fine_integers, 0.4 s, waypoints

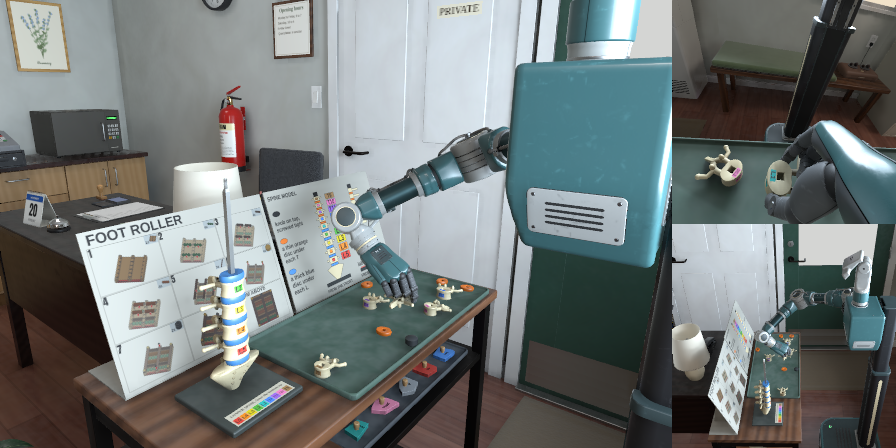R 431 -210 71, -15 -39 -91, -93 36 0, 22, tips 15 20 125, 16 70 126, 7 44 67, -9 40 60, -21 40 54. Base. Camera -90 682 522, 61 -75 -27, -78 -63 -1
43070,-21019,7052,15634,-22750,3461,2167,1498,2012,12450,1562,6964,12574,667,4394,6736,-937,3994,5970,-2101,3990,5423,0,0,0

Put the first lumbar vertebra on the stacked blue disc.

46089,-12883,15337,9989,-25264,2191,671,1612,3580,12151,1728,5478,12229,667,4394,6344,-994,4043,5699,-2114,4121,5147,-1,8,2
